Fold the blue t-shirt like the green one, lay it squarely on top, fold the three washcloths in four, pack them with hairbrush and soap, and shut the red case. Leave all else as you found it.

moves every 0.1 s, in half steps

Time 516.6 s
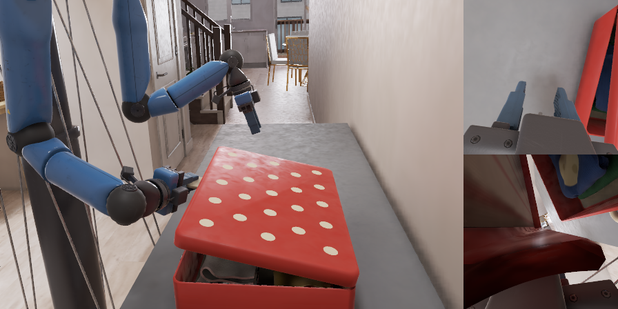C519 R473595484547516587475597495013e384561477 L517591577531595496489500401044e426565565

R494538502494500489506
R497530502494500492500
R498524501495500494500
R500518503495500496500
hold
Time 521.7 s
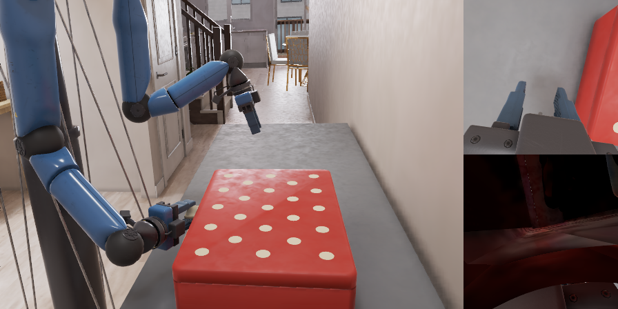C519 R470614484548511587495599490036e391563474 L517591577531595496489500401044e426565565

hold
hold
hold
B493500500
B480500500
B465500500
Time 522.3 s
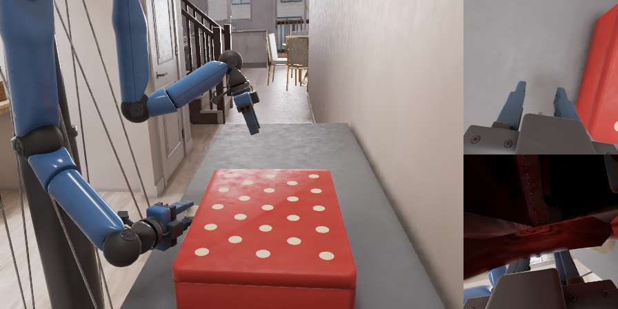C519 R468615484548512587495599490036e387563475 L515592577531595497489500401044e423565566

B453500500
B447500500
B448500500
B456500500
B468500500
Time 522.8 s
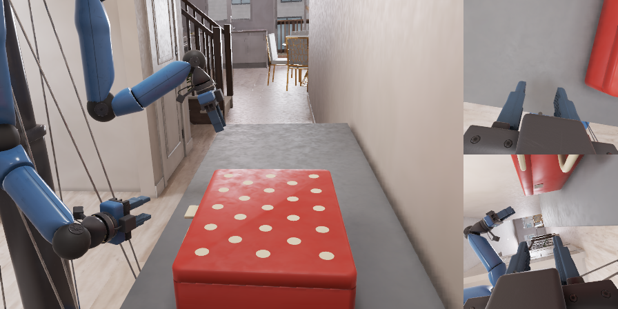C519 R439614492548511587496599489036e361563482 L486590585532595496489500401044e396565573

B483500500
hold
hold
hold
hold
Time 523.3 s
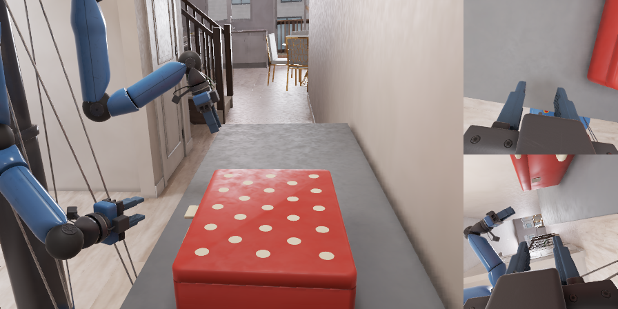C519 R437615492548511587495599490036e357563483 L485591585531595496489500401044e392565574

hold
hold
hold
hold
hold
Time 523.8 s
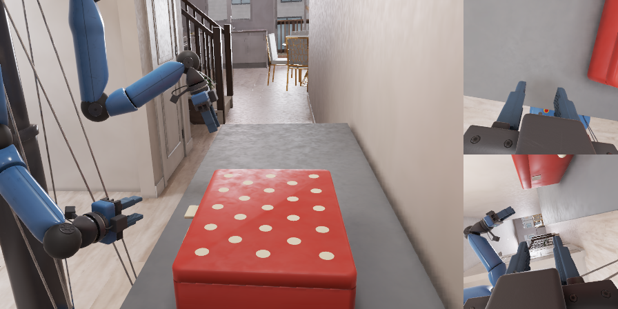C519 R436614492548511587496599490036e357563483 L483591586531595496489500401044e392565574

hold
hold
hold
hold
hold
